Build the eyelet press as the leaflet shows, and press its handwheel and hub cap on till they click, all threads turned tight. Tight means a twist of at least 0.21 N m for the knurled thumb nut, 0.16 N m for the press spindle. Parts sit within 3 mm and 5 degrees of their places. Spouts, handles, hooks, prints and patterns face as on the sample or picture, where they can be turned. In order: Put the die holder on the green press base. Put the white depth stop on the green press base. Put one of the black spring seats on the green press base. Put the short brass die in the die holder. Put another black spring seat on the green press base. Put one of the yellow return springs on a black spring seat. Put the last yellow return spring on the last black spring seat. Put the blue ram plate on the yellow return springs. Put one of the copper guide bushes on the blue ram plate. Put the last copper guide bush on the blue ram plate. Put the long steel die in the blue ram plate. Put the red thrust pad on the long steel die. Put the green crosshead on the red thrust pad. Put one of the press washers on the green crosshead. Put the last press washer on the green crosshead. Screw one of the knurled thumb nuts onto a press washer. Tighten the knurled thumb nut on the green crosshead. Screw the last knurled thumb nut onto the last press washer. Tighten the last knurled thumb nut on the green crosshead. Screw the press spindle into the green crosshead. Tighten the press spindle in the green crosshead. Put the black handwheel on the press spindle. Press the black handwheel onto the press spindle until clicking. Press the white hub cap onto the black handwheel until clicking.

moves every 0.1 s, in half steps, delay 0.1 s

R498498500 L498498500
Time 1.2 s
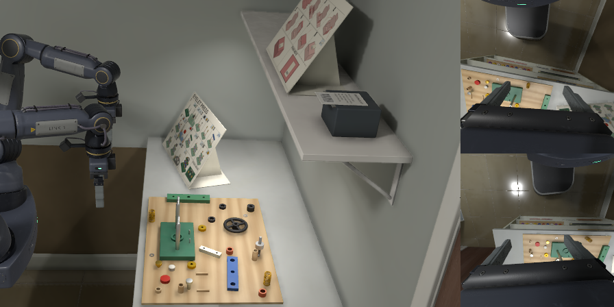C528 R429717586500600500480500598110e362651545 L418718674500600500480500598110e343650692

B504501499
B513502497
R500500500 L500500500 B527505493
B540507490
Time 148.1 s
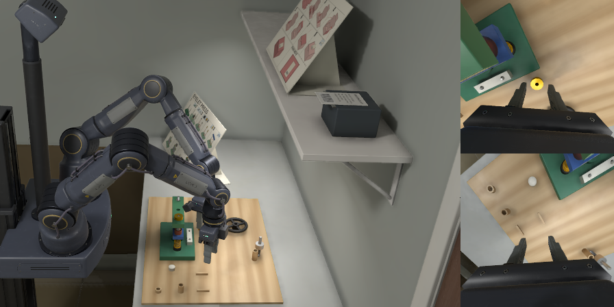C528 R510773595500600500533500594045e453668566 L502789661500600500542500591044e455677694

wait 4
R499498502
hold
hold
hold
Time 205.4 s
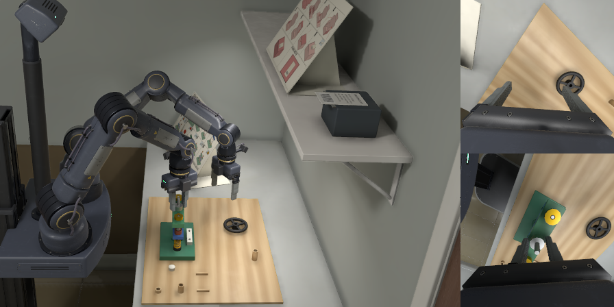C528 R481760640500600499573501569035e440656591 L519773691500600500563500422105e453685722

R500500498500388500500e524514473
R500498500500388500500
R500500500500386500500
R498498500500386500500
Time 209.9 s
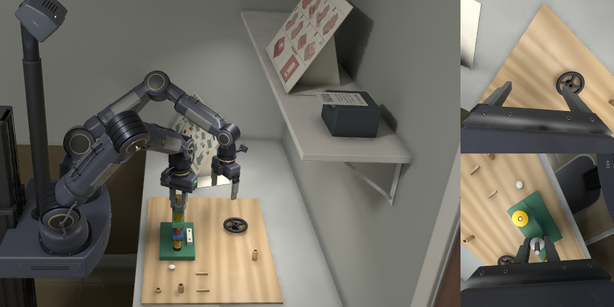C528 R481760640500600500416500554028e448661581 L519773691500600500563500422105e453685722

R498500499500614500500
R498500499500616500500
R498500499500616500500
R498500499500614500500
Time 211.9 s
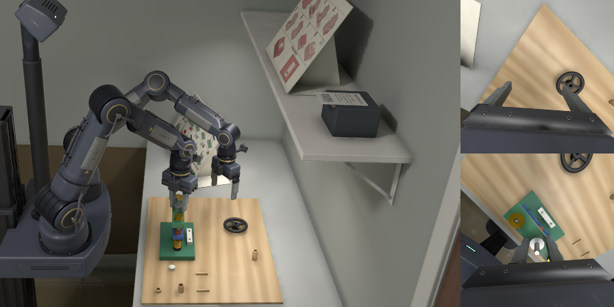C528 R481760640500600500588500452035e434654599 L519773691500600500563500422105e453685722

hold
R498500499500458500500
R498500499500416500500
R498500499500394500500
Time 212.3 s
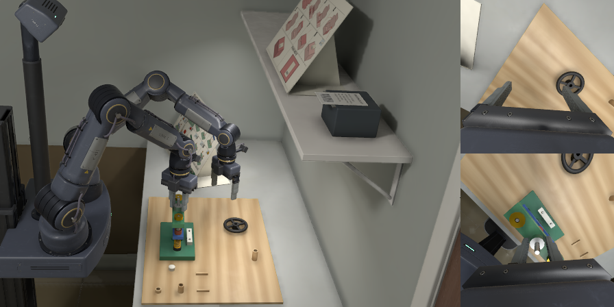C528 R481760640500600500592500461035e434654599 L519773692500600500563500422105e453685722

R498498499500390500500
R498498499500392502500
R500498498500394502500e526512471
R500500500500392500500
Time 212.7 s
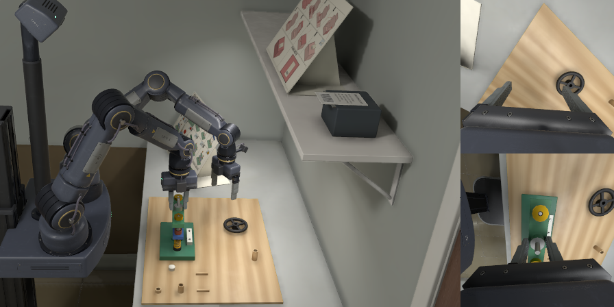C528 R481760640500600500594500534035e438655594 L519773691500600500563500422105e453685722

R500500500502394500500
R496498499500392500500
R498498499500394500500
R498498499500392500500
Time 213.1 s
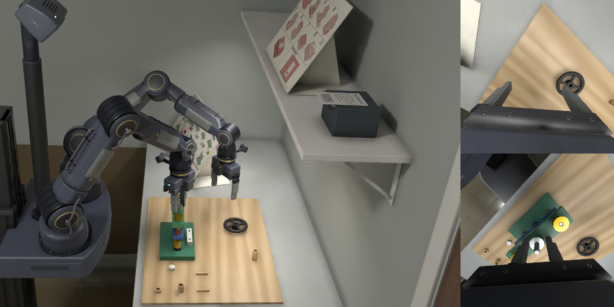C528 R481760640500600500545500590035e442657588 L519773691500600500563500422105e453685722

R500500500500392500500
R498500499500392500500
R498500499500392500500
R498498499500394500500e523518476
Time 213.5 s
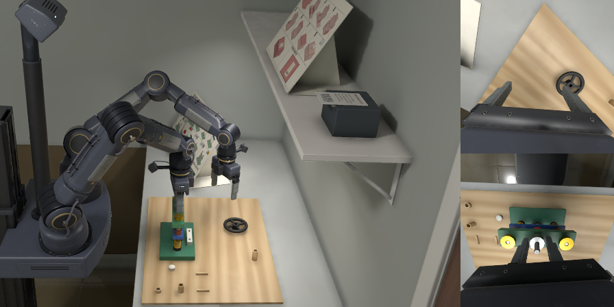C528 R481760640500600500470500595035e446659584 L519773691500600500563500422105e453685722

R498498500500392500500
R498498500500392500500
R498500500500394500465
R498500499500394500500
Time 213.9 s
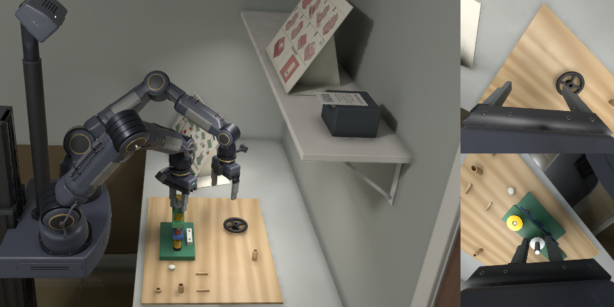C528 R481760640500600500408500540035e450663579 L519773691500600500563500422105e453685722

R498500499500400500500
R500498498500434500500
hold
hold
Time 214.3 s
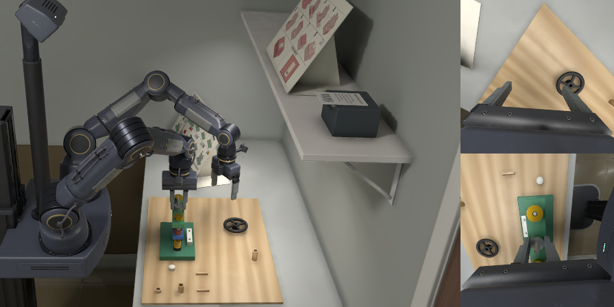C528 R481760640500600500401500486028e453666577 L519773691500600500563500422105e453685722

hold
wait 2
R500498498500542500500
R500498498500582500500
R500498498500606500500e486486516
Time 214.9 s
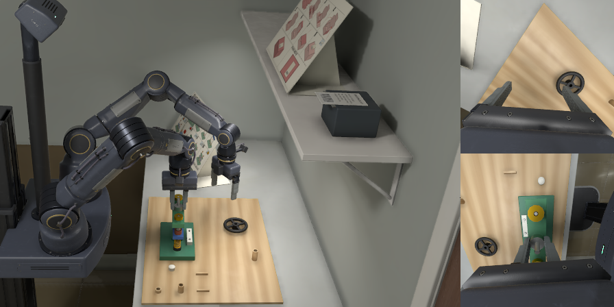C528 R481760640500600500400500492028e452665577 L519773691500600500563500422105e453685722

R500498498500608498500
R498500499500608500500
R498500499500608500500
R498500499500606498500
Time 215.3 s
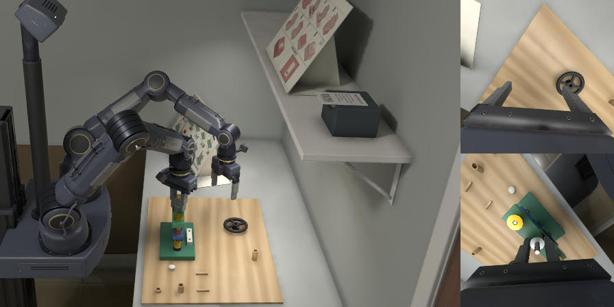C528 R481760640500600500421500562028e449662581 L519773691500600500563500422105e453685722

R498500499500604500500
R498500499500604500500
R498500499500606500500
R498500499500604500500e488492518
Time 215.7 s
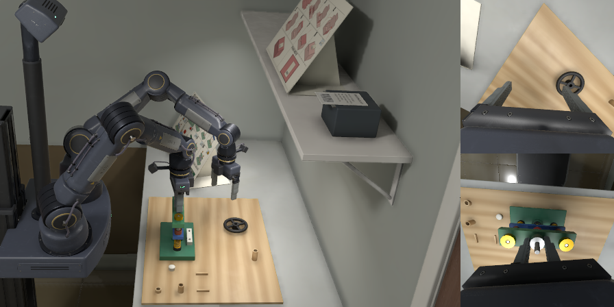C528 R481760640500600500493500600028e444658586 L519773691500600500563500422105e453685722

R498500499500606500500
R498500499500606500500
R498500499500606500500
R498500499500604500500
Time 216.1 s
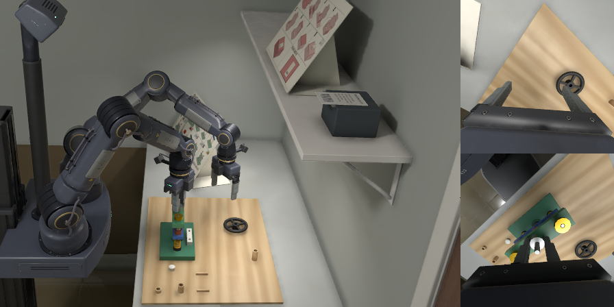C528 R481760640500600500563500577028e440656590 L519773691500600500563500422105e453685722

R498500499500604500510
R498500500500606500507
R498500500500600500500
R498498500500562500500
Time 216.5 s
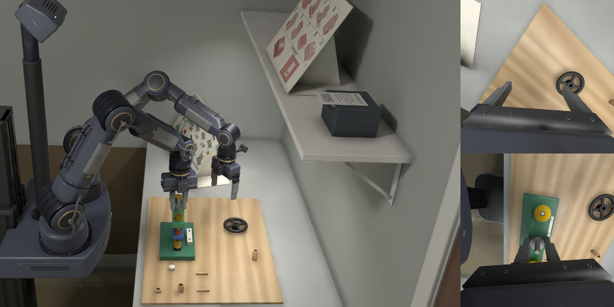C528 R481760640500600500597500523028e438655594 L519773691500600500563500422105e453685722

R498498500500526500500
hold
R498500499500500500500
hold
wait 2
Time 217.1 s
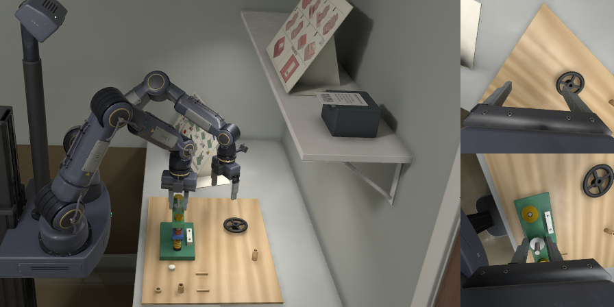C528 R481760640500600500600500495035e436654596 L519773692500600500563500422105e453685722

R500498498500456500500
R500498498500410500500e522508474
R500498498500388500500
R498500499500386500500
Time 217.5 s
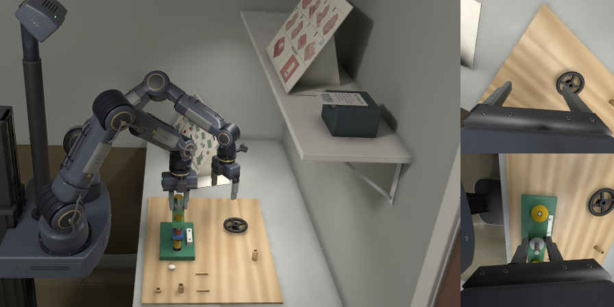C528 R481760640500600500590500544035e439655592 L519773691500600500563500422105e453685722

R498500499500386500500
R498498499500386500500
R498498499500386500500
R498498499500386500500
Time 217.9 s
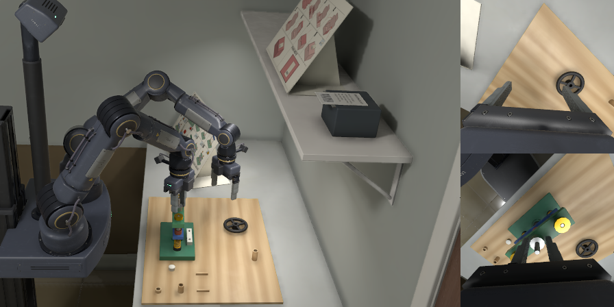C528 R481760640500600500541500591035e442657589 L519773691500600500563500422105e453685722

R498500499500384500500
R498500500500386500500
R498500500500386500500e527520475
R500498498500386500500
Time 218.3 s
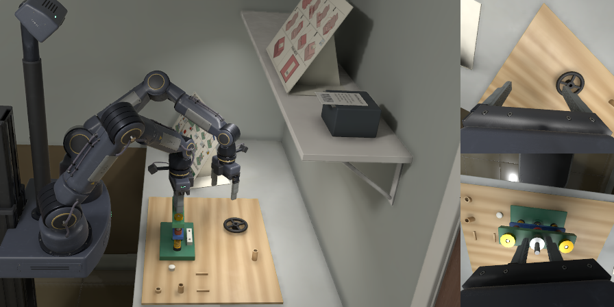C528 R481760640500600500462500592035e445659584 L519773691500600500563500422105e453685722

R500498498500386500500
R498498499500388500500
R498500500500388500500
R498500500500388500465
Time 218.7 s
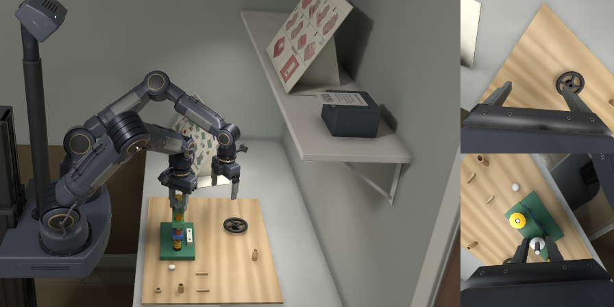C528 R481760640500600500404500527035e451664578 L519773691500600500563500422105e453685722

R498500500500384500500
R498498499500392500500
R500498498500430500500
hold
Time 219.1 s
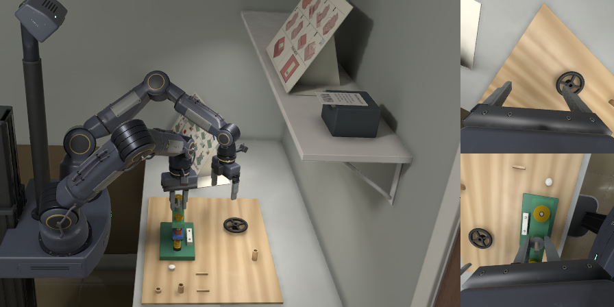C528 R481760640500600500408500462028e454667576 L519773692500600500563500422105e453685722

hold
hold
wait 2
R500500498500544500500e497496505
R500500498500588500500
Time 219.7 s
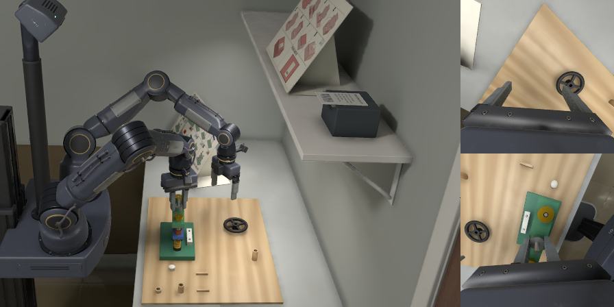C528 R481760640500600500409500458028e454667575 L519773691500600500563500422105e453685722

R500500498500612500500
R500500498500614500500
R500500498500614500500
R498500499500612500500
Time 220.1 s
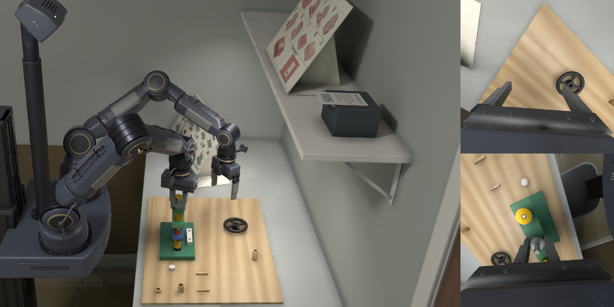C528 R481760640500600500405500532028e451664578 L519773692500600500563500422105e453685722

R498500499500614500500e484488518
R498500499500612500500
R498500499500610500500
R498500499500608500500
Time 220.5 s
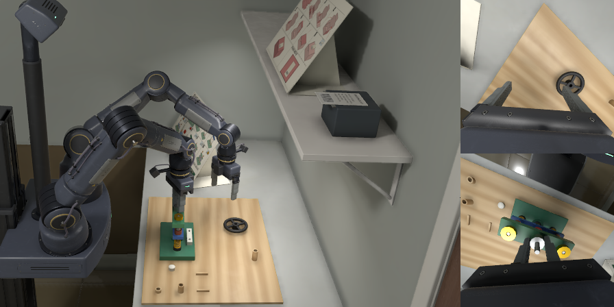C528 R481760640500600500457500590028e447661582 L519773691500600500563500422105e453685722

R498500499500608500500
R498500499500610500500
R498500499500612500500
R498500499500610500500
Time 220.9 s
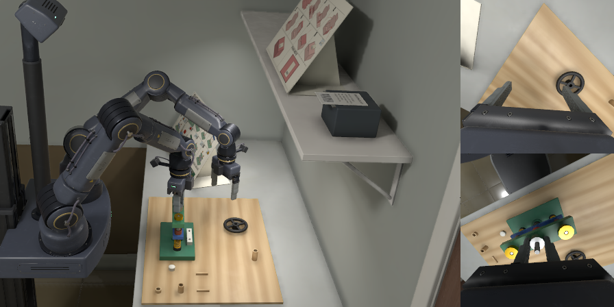C528 R481760640500600500540500592029e442657588 L519773691500600500563500422105e453685722

R498500499500614500500
R498498499500608500500e489494521
R498498499500572500500
hold
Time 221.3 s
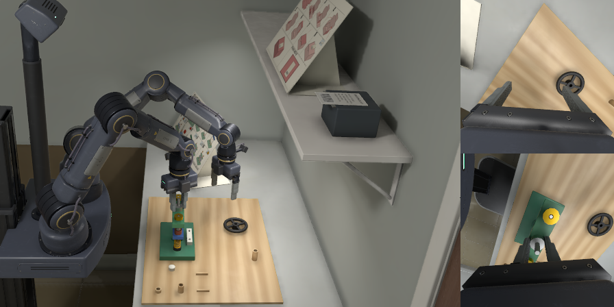C528 R481760640500600500587500549029e440656592 L519773692500600500563500422105e453685722

hold
hold
R498498499500504500510
R498498499500504500509
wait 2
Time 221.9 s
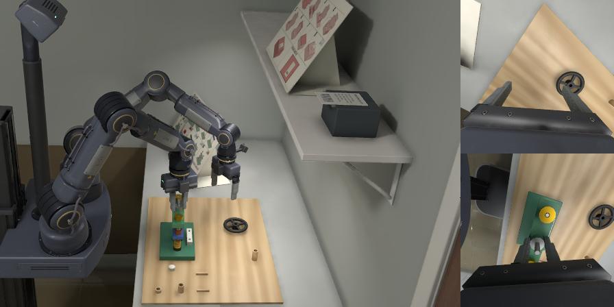C528 R481760640500600500589500545034e439656592 L519773692500600500563500422105e453685722

R500490500 L500494494500494500500
R500476500 L505486486500484500500
R497452497500498500500 L513490470500474498500
R495430489500496500500 L525506450500466498500
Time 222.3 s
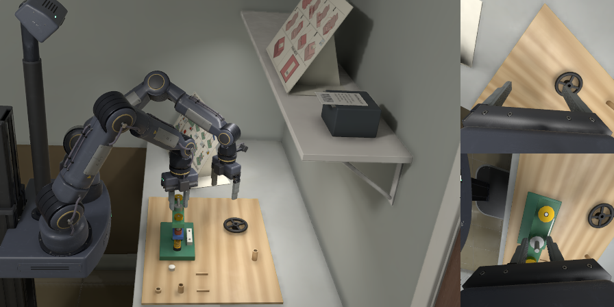C528 R481758640500600500590500544037e438655592 L520772690500600500567500425105e453685721

R496424476500494500500 L533524434500464500500
R494434460500494500500 L540538422500462500500
R491462440500494500500 L538546424500464500500
R489488422500494500500 L533548434500464500500
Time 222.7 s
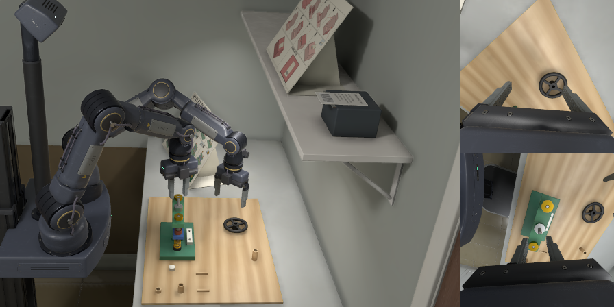C528 R481744634500600500588500547037e430651582 L527777676500600500585500447105e463692708

R488512410500494500500 L523546451500466500500
R487534406500494500500 L513538472500470498500
R488548410498494500500 L505524488500480498500
R488556414498494500500 L501510496500490498500
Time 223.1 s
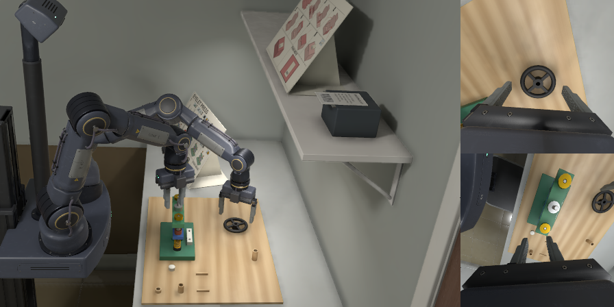C528 R479746619500600500586500551037e425650575 L532786668500600500594500466105e467698701

R489564416
R489570422500494500500
R489572431500494500500
R492566442500494498500
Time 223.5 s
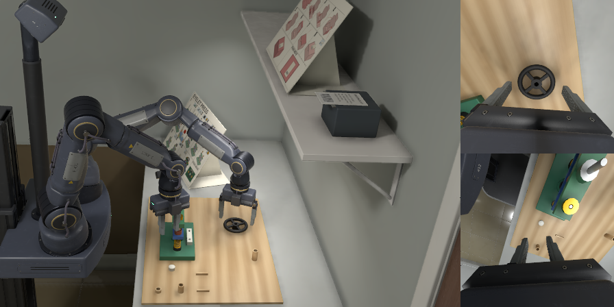C528 R477759601499600500584500554037e424651570 L532787667500600500595500470105e467699700

R494558458500494498500
R494544477
R496526491500498500500
R497512497
